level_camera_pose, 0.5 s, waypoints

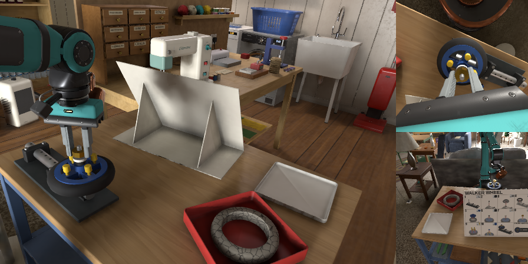R -245 344 549, 0 100 0, -100 0 4, 29. Camera 488, 3 45 89, 100 -7 0
R439586387500600500400500504029

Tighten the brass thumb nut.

R439586387500600499469501595000
